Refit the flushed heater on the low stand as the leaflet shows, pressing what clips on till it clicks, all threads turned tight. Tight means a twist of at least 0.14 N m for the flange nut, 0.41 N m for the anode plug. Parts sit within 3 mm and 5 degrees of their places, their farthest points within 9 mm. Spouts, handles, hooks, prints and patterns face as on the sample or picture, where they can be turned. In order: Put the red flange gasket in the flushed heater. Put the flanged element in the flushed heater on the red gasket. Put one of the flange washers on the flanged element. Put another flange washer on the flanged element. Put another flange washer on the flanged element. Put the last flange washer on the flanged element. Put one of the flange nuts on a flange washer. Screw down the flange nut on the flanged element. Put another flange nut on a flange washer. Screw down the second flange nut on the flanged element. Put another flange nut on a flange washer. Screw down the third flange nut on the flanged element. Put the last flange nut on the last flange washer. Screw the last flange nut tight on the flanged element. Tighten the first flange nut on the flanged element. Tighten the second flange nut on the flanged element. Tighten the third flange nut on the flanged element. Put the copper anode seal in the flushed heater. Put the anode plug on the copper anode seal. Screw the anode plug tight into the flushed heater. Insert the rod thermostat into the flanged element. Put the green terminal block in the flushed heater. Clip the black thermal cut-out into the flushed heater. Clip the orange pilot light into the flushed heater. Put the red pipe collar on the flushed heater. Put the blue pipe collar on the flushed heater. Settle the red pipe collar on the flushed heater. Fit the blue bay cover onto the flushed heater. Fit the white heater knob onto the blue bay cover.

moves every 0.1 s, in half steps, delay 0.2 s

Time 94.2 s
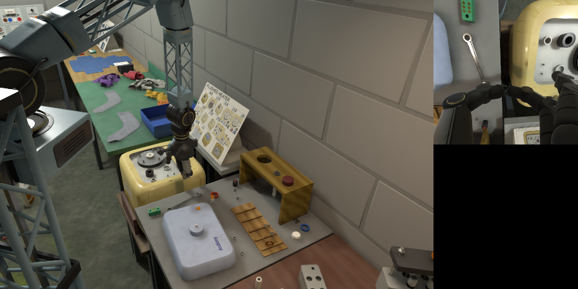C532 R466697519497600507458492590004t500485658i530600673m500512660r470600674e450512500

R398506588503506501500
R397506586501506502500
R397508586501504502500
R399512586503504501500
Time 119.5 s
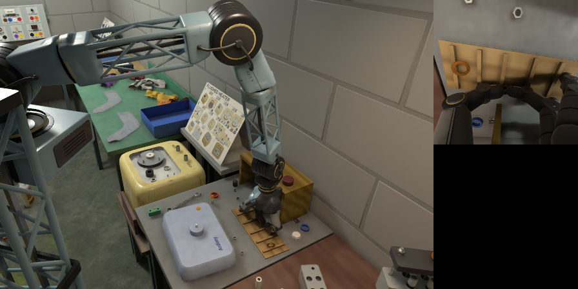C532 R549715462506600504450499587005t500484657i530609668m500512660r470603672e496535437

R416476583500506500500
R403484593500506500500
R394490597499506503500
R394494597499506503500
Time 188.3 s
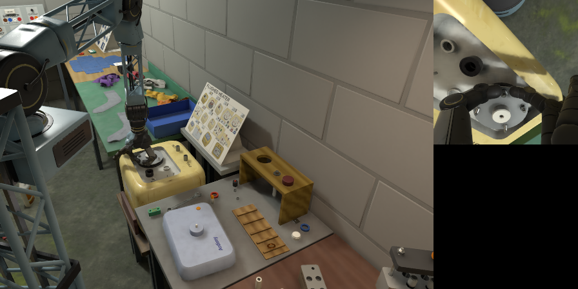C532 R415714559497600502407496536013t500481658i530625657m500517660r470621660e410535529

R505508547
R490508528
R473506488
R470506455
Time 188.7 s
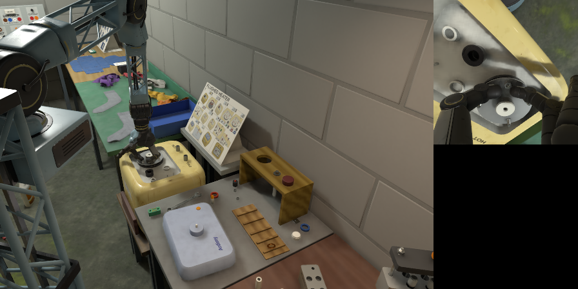C532 R419714564497600502407496536013t500481658i530625657m500517660r470621660e415537528

R487506452
R505506472
R521506513
R521506546
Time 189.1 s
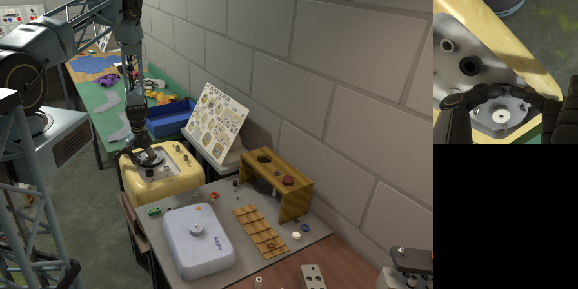C532 R415714559497600502407496536013t500480658i530625657m500517660r470621660e410535529

R505508547
R488508527
R473506488
R473504455
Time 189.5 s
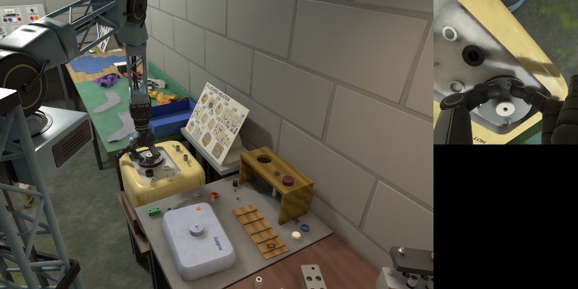C532 R419714564497600502407496536013t500481658i530625657m500517660r470621660e415537528

R487506452
R506508474
R519506514
R522506545
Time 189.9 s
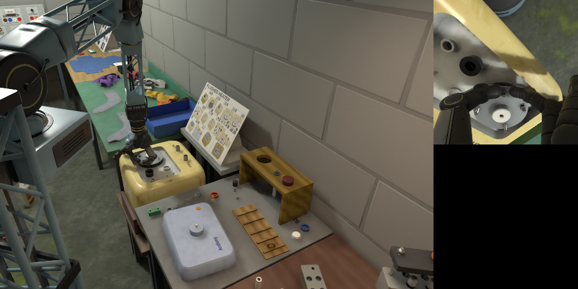C532 R415714559497600502407496536013t500481658i530625657m500517660r470621660e410535529

R515506540
hold
hold
hold
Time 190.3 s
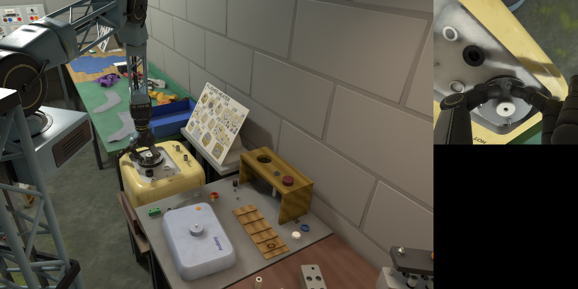C532 R419714564497600502407496536013t500481658i530625657m500518660r470621660e415537528

hold
hold
hold
R497508499
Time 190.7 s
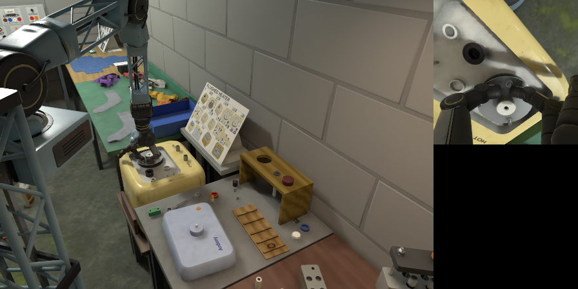C532 R419714564497600502407496536012t500481658i530625657m500517660r470621660e415537528

hold
hold
hold
R486506508
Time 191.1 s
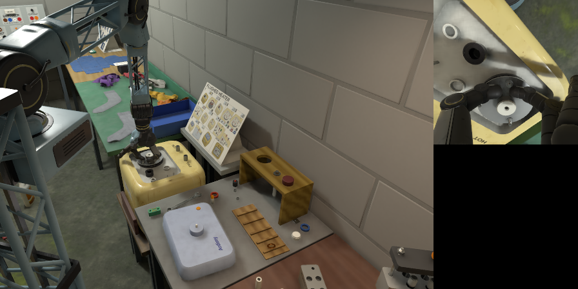C532 R420714564497600502407496536012t500482657i530625657m500517660r470621660e415537528

R476504511
R469504485497500499500
R473504455
R487506452
R506506474
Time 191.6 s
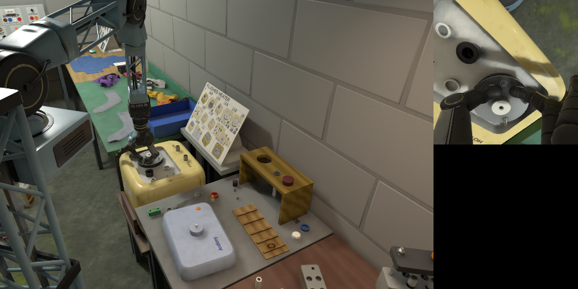C532 R417714564497600502407497536013t500480658i530625657m500517660r470621660e412536529

R521506513
R521506546
R505508547
R489508529
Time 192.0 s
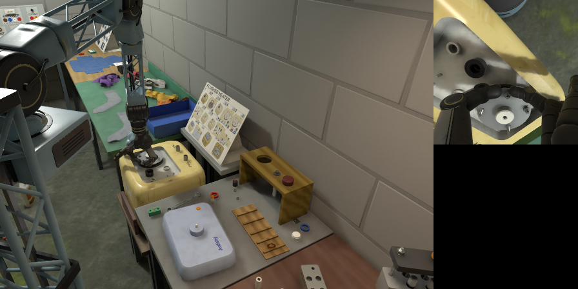C532 R417714559497600502407497536013t500481658i530625657m500517660r470621660e412535529

R474508487
R472506454
R487506452
R504506475
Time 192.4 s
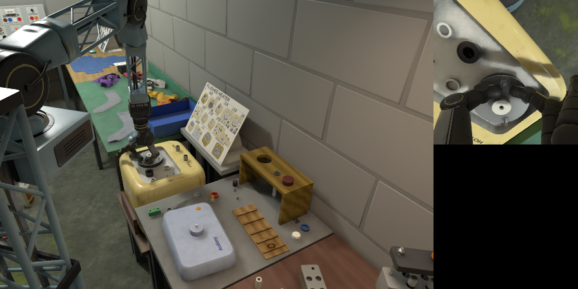C532 R417714564497600501407497536013t500481658i530625657m500517660r470621660e413537529

R519506514
R520506544
R505506547
R490508528
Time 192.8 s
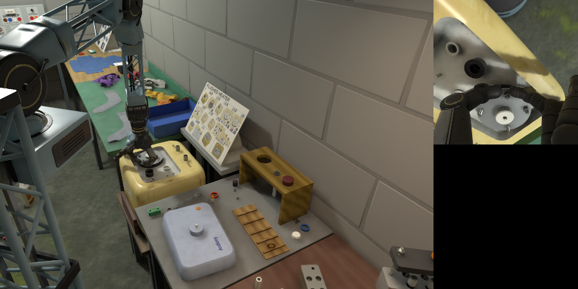C532 R417714559497600502407497536013t500481658i530625657m500517660r470621660e412535529

R474506487
R472506454
R487506452
R506506474
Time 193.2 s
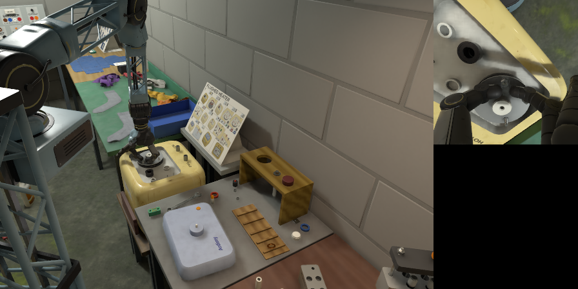C532 R417714564497600501407497536013t500481658i530625657m500517660r470621660e413537529

R519506514
R521506546
R505506547
R488508527
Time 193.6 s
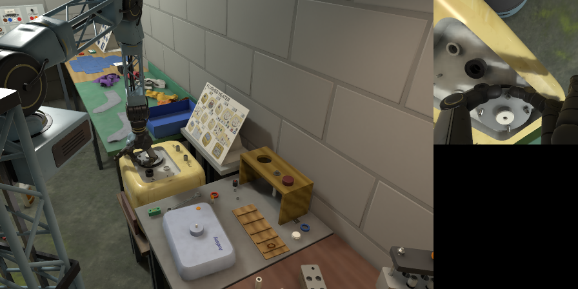C532 R417714559497600502407497536013t500481658i530625657m500517660r470621660e412535529

R474508487
R473506455
R487506452
R506506474
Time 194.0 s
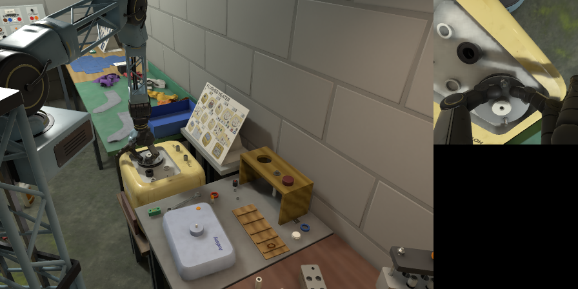C532 R417714564497600501407497536013t500481658i530625657m500517660r470621660e413537529

R519506514
R521506543
R515506540
hold
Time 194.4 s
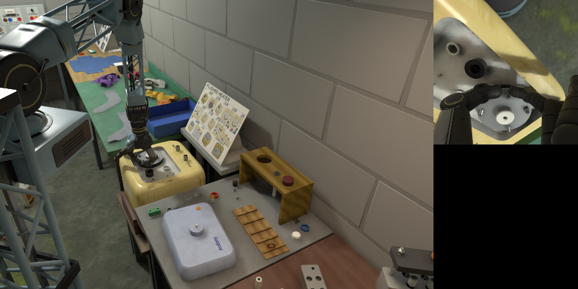C532 R417714559497600502407497536013t500481658i530625657m500517660r470621660e412535529

R499506503
hold
hold
hold
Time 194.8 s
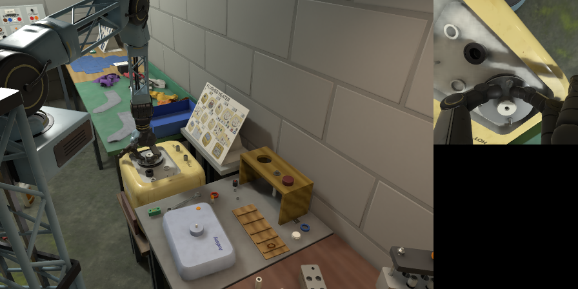C532 R420714564497600501407497536012t500481658i530625657m500517660r470621660e416537528

R489506509500502500500
R476506511
R469506485
R473506455
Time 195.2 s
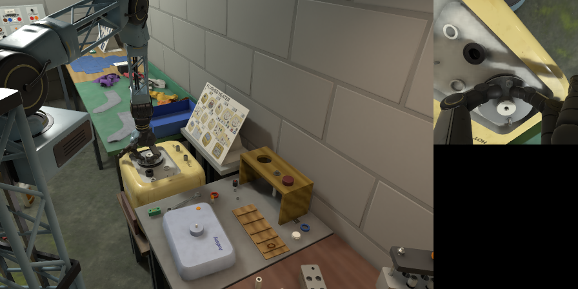C532 R419714565497600502407497536012t500481658i530625657m500517660r470621660e415537528

R488506449
R506506474
R519506514
R521506546
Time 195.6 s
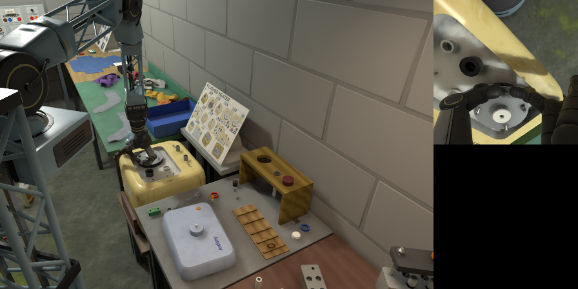C532 R415714559497600502407496537013t500480658i530625657m500517660r470621660e410535529

R505506545
R488508527
R473508488
R473506455
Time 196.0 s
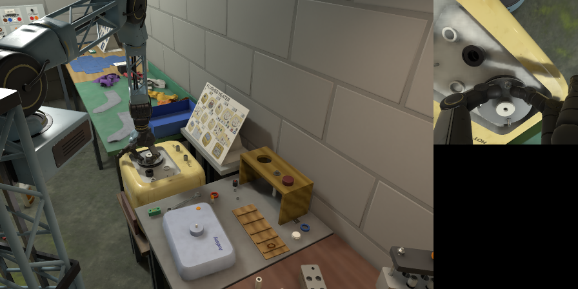C532 R419714564497600502407497536013t500481658i530625657m500517660r470621660e415537528

R487506452
R506506474
R518506513
R520506544
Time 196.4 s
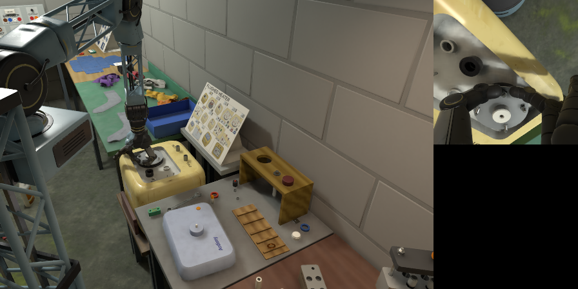C532 R415714559497600502407496537013t500481658i530625657m500517660r470621660e410535529

R505506547
R489508526
R474506487
R472506454
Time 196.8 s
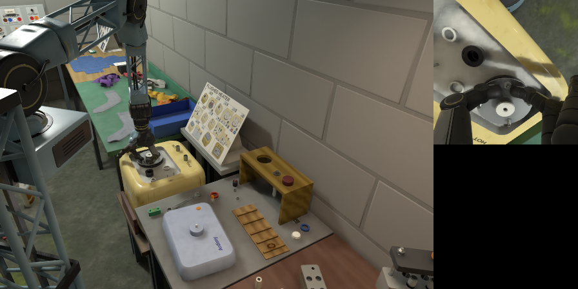C532 R419714564497600502407497536013t500481658i530625657m500517660r470621660e415537528

R487506452
R506506474
R519506514
R522506545
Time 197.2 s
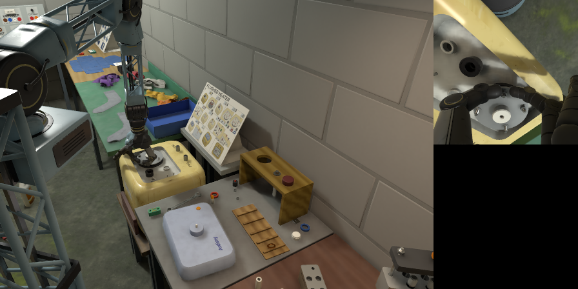C532 R415714559497600502407496537013t500481658i530625657m500517660r470621660e410535529

R515506540
hold
hold
hold
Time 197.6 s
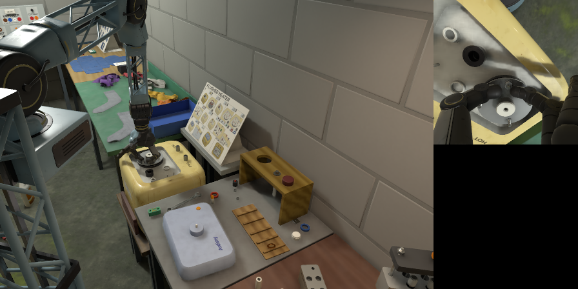C532 R419714564497600502407497536013t500481658i530625657m500517660r470621660e415537528

hold
hold
hold
hold
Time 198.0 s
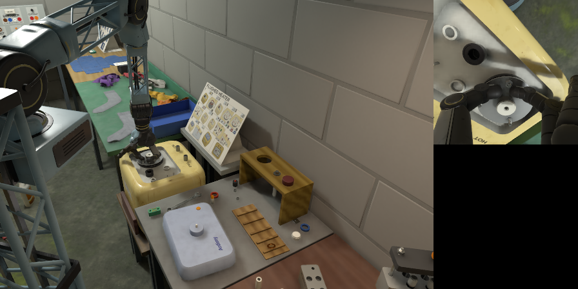C532 R419714564497600502407497537012t500481658i530625657m500517660r470621660e415537528

R486506508
R476506511
R472504486
R476504456
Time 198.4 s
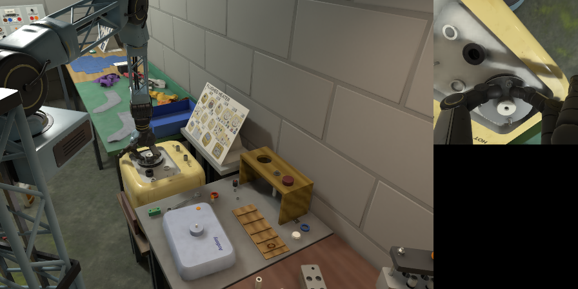C532 R419714564497600502407496537012t500481658i530625657m500517660r470621660e415537528

R489506451
R506506474
R519506514
R521506546
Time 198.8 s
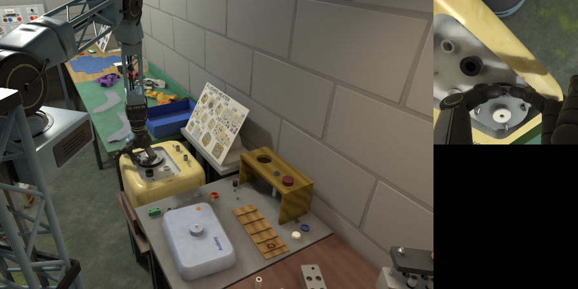C532 R415714559497600502407496537013t500481658i530625657m500517660r470621660e410535529

R505508547
R488508527
R474506487
R472504454
